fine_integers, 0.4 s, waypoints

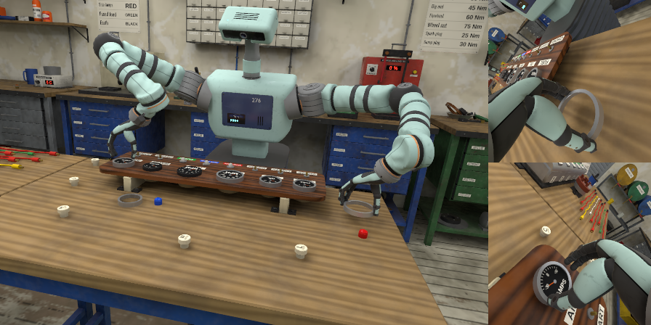R 430 -319 91, 0 0 -100, -2 -100 0, 51, tips 13 7 105, 20 71 105, 5 71 105. L 465 381 37, 0 0 -100, 51 86 0, 74, tips 13 2 105, 20 -85 105, 5 -84 105. Base. Camera 1295 215 390, -94 -17 -30, -20 98 6
43028,-31863,9092,31400,-287,-26,5072,1286,748,10453,2028,7063,10549,508,7097,10546,46550,38087,3727,-8308,-30290,11,7409,1298,193,10484,2044,-8505,10532,520,-8447,10542,0,0,0

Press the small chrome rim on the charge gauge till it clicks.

43028,-31863,8692,31394,-288,-31,4731,1286,848,10453,2028,6963,10549,508,6853,10547,46542,38033,3770,-8389,-30291,3,5927,1363,-1937,10506,1937,-7426,10729,540,-7471,10559,37,19,-6
